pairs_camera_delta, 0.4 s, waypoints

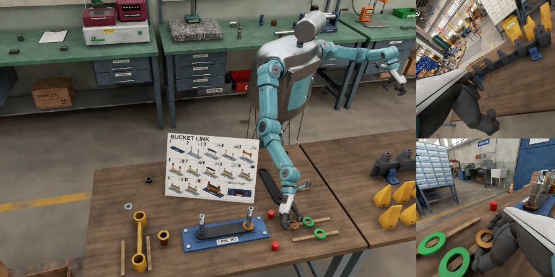R 374 379 1318, 41 91 9, -76 39 -52, 35, tips 15 12 110, 15 81 112, 6 44 75. L 1039 -255 1715, -2 79 62, -61 -50 62, 33, tips 15 -14 109, 15 -80 110, 7 -44 74. Base. Camera 1118, 2 -79 -62

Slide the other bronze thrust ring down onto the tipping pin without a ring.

R: position x=+0 y=+0 z=+0 grip=-11 thumb thumb_x=+1 thumb_y=+9 thumb_z=-4 index index_x=+1 index_y=-8 index_z=-4 middle middle_x=+0 middle_y=+0 middle_z=+0 | L: position x=+0 y=+0 z=+0 rotation rx=-0.2 ry=-0.1 rz=+0.1 thumb thumb_x=+0 thumb_y=+0 thumb_z=+0 index index_x=+0 index_y=+0 index_z=+0 middle middle_x=+0 middle_y=+0 middle_z=+0 | base forward=+0 left=-1 turn_left=+0.0
